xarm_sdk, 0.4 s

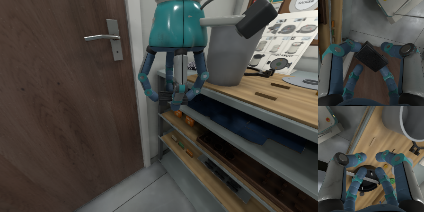R 429 -266 283, 21 1 -98, 33 -94 6, 26, tips 0 -20 123, 20 0 124, 0 20 123, -20 0 123. L 357 -25 72, 0 0 -100, -100 -7 0, 47, tips 0 31 123, 30 0 123, 0 -30 123, -31 0 122. Base. Head 0 32. Camera 168 0 164, 85 0 -52, 0 -100 0
right.set_servo_cartesian([429.2, -265.9, 282.7, 176.2, -11.4, 20.4])
right.set_gripper_position(174)
right.move_thumb(0.0, -19.6, 123.0)
right.move_index(19.7, 0.0, 123.6)
right.move_middle(0.0, 19.6, 123.3)
right.move_ring(-19.5, 0.0, 123.0)
left.set_servo_cartesian([357.4, -24.8, 72.0, -179.8, -0.1, -86.0])
left.set_gripper_position(317)
left.move_thumb(0.0, 30.7, 123.4)
left.move_index(30.5, 0.0, 123.3)
left.move_middle(0.0, -29.8, 123.1)
left.move_ring(-30.5, 0.0, 122.5)
base.move(0.0, 0.0, 0.0)
head.move(0.0, 31.5)

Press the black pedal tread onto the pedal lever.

right.set_servo_cartesian([428.0, -265.4, 283.3, 176.2, -11.4, 20.4])
right.set_gripper_position(173)
right.move_thumb(0.0, -19.7, 123.0)
right.move_index(19.8, 0.0, 123.5)
right.move_middle(0.0, 19.7, 123.3)
right.move_ring(-19.6, 0.0, 123.0)
left.set_servo_cartesian([356.6, -24.5, 72.5, -179.8, -0.1, -85.9])
left.set_gripper_position(320)
left.move_thumb(0.0, 31.0, 123.2)
left.move_index(20.6, 0.0, 120.4)
left.move_middle(0.0, -30.4, 123.5)
left.move_ring(-20.5, 0.0, 119.6)
base.move(-98.9, 0.0, 0.0)
